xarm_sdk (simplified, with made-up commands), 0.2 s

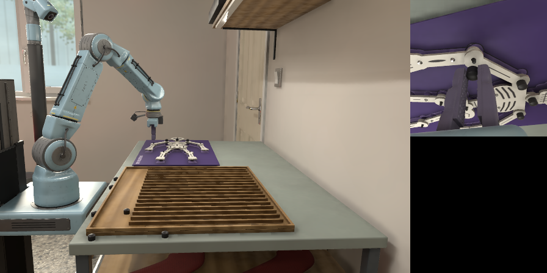R 371 327 917, 0 0 -100, 0 100 0, 13. Base. Camera 495 -1087 1173, 8 98 -18, 100 -7 2
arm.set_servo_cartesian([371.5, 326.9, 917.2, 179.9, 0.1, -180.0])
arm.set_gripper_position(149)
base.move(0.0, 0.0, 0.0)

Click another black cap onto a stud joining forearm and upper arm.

arm.set_servo_cartesian([371.2, 327.4, 908.0, 179.9, 0.1, -180.0])
arm.set_gripper_position(0)
